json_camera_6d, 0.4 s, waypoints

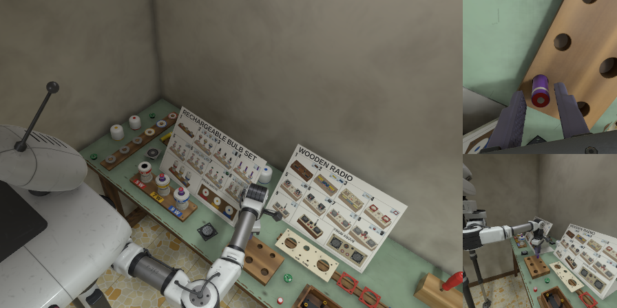R 62 279 1278, -7 67 74, 3 74 -67, 32. Base. Camera 1199, 7 -67 -74
{"arm": {"position": [0.062, 0.279, 1.278], "rotation": [0.997, 0.024, 0.076, 0.034, 0.743, -0.669], "gripper": 0.032}, "base": [0.000, 0.000, 0.000]}

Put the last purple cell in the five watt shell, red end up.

{"arm": {"position": [0.062, 0.284, 1.283], "rotation": [0.997, 0.023, 0.076, 0.034, 0.743, -0.668], "gripper": 0.000}, "base": [0.000, 0.000, 0.000]}
